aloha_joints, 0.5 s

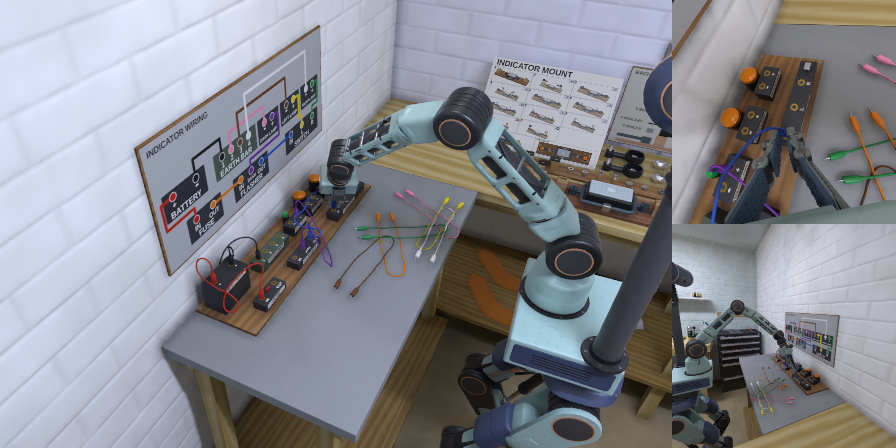R joints -9 41 -20 92 -23 32 77, 642 -174 77, 27 -44 -85, -89 -45 -5, 11. Torso joints 340. Base. Camera 147 967 1009, 31 -71 -63, -92 -40 0
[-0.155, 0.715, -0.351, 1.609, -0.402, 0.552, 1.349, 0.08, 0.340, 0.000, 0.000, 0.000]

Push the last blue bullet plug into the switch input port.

[-0.120, 0.771, -0.316, 1.586, -0.371, 0.536, 1.332, 0.00, 0.340, 0.000, 0.000, 0.000]
